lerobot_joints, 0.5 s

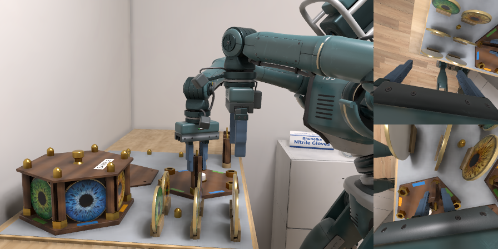R joints 105 -6 -110 68 -67 77 -48, 471 88 100, 0 0 -100, 90 44 0, 27. L joints 121 65 -104 115 -72 98 -130, 385 288 207, 0 0 -100, 0 -100 0, 110. Torso joints 361. Base. Camera 467 1045 373, 3 -99 -17, -100 -4 1
{"right_j1.pos": 105.4, "right_j2.pos": -5.9, "right_j3.pos": -110.1, "right_j4.pos": 68.2, "right_j5.pos": -67.1, "right_j6.pos": 76.8, "right_j7.pos": -47.7, "right_grip.pos": 25, "left_j1.pos": 120.9, "left_j2.pos": 65.1, "left_j3.pos": -103.6, "left_j4.pos": 115.2, "left_j5.pos": -72.2, "left_j6.pos": 97.8, "left_j7.pos": -130.2, "left_grip.pos": 100, "t1.pos": 360.8, "forward.pos": 0.0, "left.pos": 0.0, "turn_left.pos": 0.0}

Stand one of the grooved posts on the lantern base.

{"right_j1.pos": 105.4, "right_j2.pos": -6.1, "right_j3.pos": -110.8, "right_j4.pos": 68.4, "right_j5.pos": -66.8, "right_j6.pos": 76.0, "right_j7.pos": -47.6, "right_grip.pos": 38, "left_j1.pos": 120.9, "left_j2.pos": 65.1, "left_j3.pos": -103.6, "left_j4.pos": 115.2, "left_j5.pos": -72.2, "left_j6.pos": 97.8, "left_j7.pos": -130.2, "left_grip.pos": 100, "t1.pos": 361.0, "forward.pos": -0.2, "left.pos": -0.2, "turn_left.pos": 0.0}
